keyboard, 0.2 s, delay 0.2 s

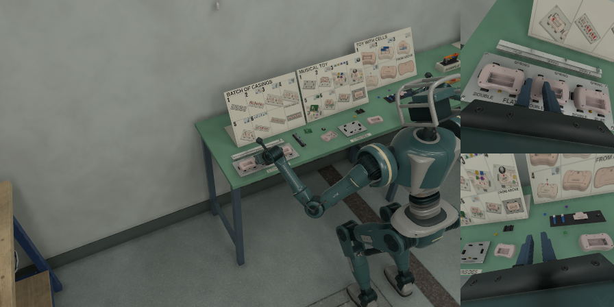R 888 1270 1762, -44 56 70, 85 1 53, 16. L 74 1378 1429, -28 71 64, 90 -3 43, 22. Base. Camera 2242, -4 68 73, 100 6 0

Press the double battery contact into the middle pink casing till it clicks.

-
